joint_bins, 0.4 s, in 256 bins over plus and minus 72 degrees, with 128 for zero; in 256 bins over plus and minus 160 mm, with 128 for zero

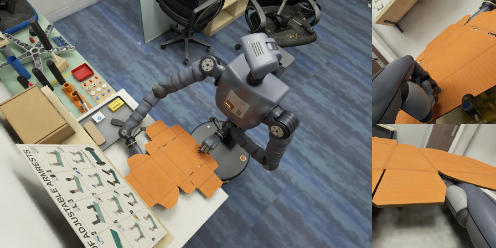R joints 44 33 -52 49 127 -67 -82, 578 -171 710, -9 53 -85, 37 81 46, 30, tips 56 104 74, 27 143 97, 4 154 102, -18 145 97, -40 123 85. L joints 2 20 -86 116 -73 -87 83, 306 -9 737, 64 -1 -77, -77 2 -64, 0, tips 21 -44 80, 17 -48 124, 6 -44 75, -10 -40 66, -22 -39 60. Torso joints 622. Base. Camera 763 205 2015, -36 -28 -89, -71 70 7

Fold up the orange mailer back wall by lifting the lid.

128 127 128 130 127 130 130 78 128 128 128 128 128 128 128 128 128 128 128 128 128 128 128 137 122 131 134 140 132 114 0 128 128 128 128 128 128 128 128 128 128 128 128 128 128 128 128 128 128 128
